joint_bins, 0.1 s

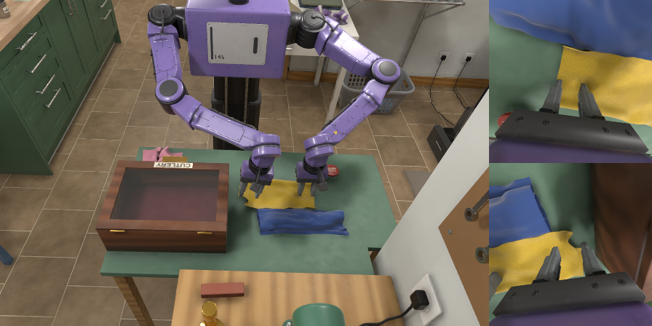R joints 69 -5 98 58 -78 -118 -78, 516 55 53, 0 -18 -98, 1 -98 18, 40. L joints 69 57 88 103 -80 -88 -106, 475 251 15, 0 -1 -100, 1 -100 1, 33. Torso joints 834. Base. Camera 1200 9 931, -68 2 -73, -1 100 4

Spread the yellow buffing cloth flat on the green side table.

127 126 127 123 125 132 124 119 128 128 128 128 128 128 128 89 128 128 128 128
